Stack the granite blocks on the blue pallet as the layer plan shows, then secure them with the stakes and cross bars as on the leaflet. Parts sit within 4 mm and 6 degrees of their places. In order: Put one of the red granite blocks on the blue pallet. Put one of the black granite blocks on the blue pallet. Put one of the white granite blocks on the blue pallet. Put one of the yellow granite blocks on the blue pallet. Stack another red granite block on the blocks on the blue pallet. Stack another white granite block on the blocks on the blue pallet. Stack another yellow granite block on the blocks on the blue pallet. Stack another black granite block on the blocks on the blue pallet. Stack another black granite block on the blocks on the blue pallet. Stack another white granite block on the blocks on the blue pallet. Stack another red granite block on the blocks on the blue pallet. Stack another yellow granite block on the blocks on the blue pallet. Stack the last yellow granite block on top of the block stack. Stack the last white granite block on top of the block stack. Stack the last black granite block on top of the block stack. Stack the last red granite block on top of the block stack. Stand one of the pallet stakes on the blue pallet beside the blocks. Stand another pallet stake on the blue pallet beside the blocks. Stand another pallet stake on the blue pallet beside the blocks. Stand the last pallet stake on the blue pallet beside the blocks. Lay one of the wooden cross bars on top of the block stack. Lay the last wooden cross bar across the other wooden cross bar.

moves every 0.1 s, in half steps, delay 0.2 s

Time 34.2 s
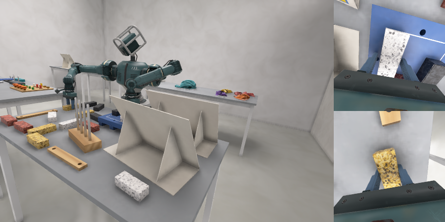C517 R316605569500600500412500548045e296530639 L448591499501600500414500551063e514508524

R500500500500500500490
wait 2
R500486500 L500494500
R500468500 L500484500
R503442499 L500468500
R508422496500498500500 L502456501500502500507
R519428488500492500500 L502448501500504500500
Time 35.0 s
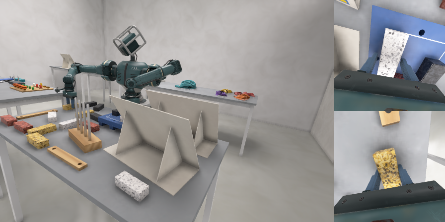C517 R316601569500600500412500548045e297530640 L448589499501600500414500551063e514507525

R536448476500486500500 L503446499500508500500
R560468461500476500500 L506450496502516501500
R578478451500468500500e489480414 L511456491502524501500e506494506
R592480443500464500500e494474394 L515458488500534500500e511488512
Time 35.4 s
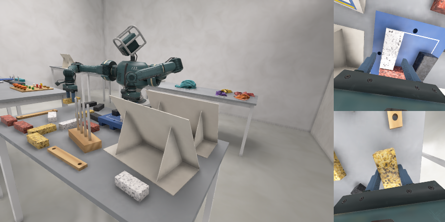C517 R321588565500600500409500541045e296529634 L449578499501600500416500554070e516503527

R590478440499464502500e502474391 L517458487500540500500
R592482443500462500500e510478389 L517456489500542500500
R595482439500462500500e521474384 L515454488500542500500
R592482441500464500500e529476390 L515458486500542500500
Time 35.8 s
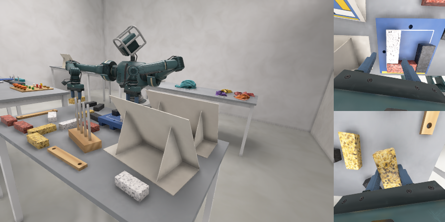C517 R340585554499600500401499516045e296524611 L452569496500600501433500574070e519501529

R594480441500464500500e540478391 L517458487500542500500
R595480439498462499500e549482394 L517456487500542500500
R592480441498462499500e558484399 L517458489500542500500
R592480441500462500500e562488405 L515456488500544500500
